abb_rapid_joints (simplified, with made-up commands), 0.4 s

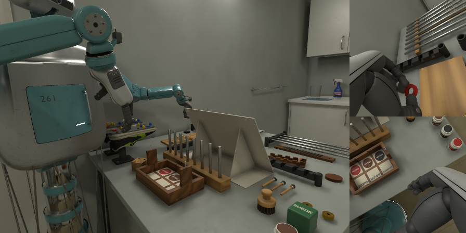R joints 85 19 -70 86 -84 95 -112, 412 -6 337, -72 23 -65, 69 19 -70, 96, tips 15 -12 123, 21 106 124, 4 106 125. L joints -33 51 54 78 27 -72 60, 154 800 149, 0 1 -100, 12 -99 -1, 8, tips 18 -31 107, 18 -62 108, 7 -45 63. Torso joints 392. Base. Camera 861 -341 416, -57 80 -18, 82 58 -4
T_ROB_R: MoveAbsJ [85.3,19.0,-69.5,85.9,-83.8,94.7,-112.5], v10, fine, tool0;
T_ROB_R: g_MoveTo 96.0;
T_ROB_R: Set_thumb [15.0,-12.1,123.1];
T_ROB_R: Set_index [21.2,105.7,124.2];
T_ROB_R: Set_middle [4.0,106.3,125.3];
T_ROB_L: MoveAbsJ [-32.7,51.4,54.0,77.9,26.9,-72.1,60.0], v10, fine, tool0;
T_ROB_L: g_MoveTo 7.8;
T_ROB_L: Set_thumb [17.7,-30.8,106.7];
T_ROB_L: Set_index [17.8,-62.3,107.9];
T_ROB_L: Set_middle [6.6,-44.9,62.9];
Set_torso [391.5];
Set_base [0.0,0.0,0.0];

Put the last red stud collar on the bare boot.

T_ROB_R: Set_thumb [15.0,-12.0,123.1];
T_ROB_R: Set_index [21.2,105.6,124.3];
T_ROB_L: MoveAbsJ [-38.2,51.6,67.7,88.9,30.3,-84.9,54.8], v200, fine, tool0;
T_ROB_L: g_MoveTo 0.0;
T_ROB_L: Set_thumb [18.7,-42.8,100.7];
T_ROB_L: Set_index [19.8,-51.4,101.9];
T_ROB_L: Set_middle [6.6,-44.9,62.8];
Set_base [0.2,-0.3,0.0];
